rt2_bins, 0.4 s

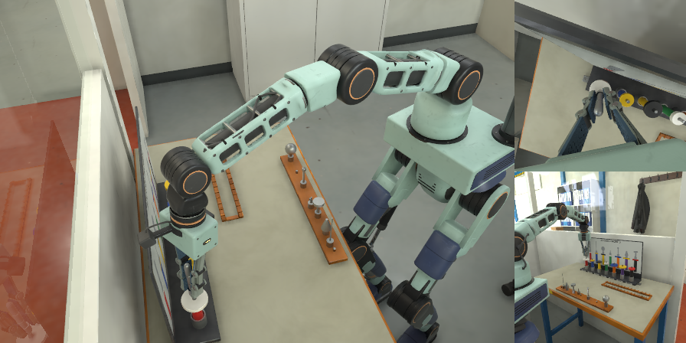R 752 14 153, 13 3 -99, 25 -97 0, 17. Base. Camera 922 559 946, -39 -63 -67, -83 56 -4

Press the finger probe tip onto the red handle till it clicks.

0 129 129 126 127 127 128 255 128 128 128
